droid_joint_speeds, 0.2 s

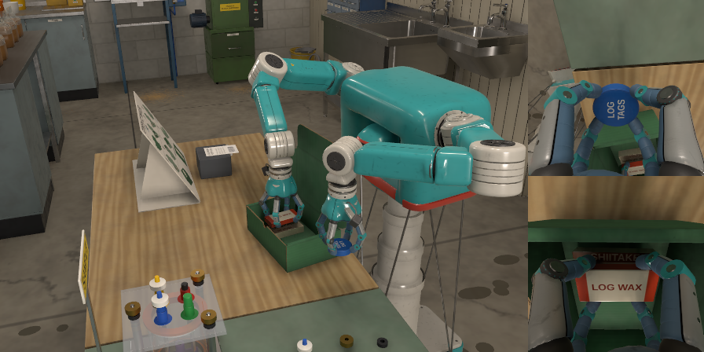R joints 110 19 -103 85 -68 62 120, 423 27 53, -1 1 -100, -77 64 2, 63, tips 0 -40 123, 39 0 123, 0 37 123, -36 0 123. L joints 84 82 -75 119 -80 84 90, 407 319 132, 1 0 -100, 82 57 1, 48, tips 0 30 123, 31 0 123, 0 -31 123, -31 0 123. Torso joints 374. Base. Camera 911 1197 777, -32 -85 -43, -93 37 -3

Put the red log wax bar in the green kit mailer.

[-0.09, -0.06, -0.07, -0.03, -0.08, -0.09, 0.02, 0.62, 0.000, -0.006, 0.003, 0.021, 0.000, 0.005, 0.000, 0.015, 0.005, -0.018, 0.000, 0.007, 0.03, -0.05, 0.02, 0.13, 0.00, 0.01, 0.18, 0.74, 0.000, 0.000, 0.000, 0.000, 0.000, 0.000, 0.000, 0.000, 0.000, 0.000, 0.000, 0.000, 0.000, 0.000, 0.000, 0.00]
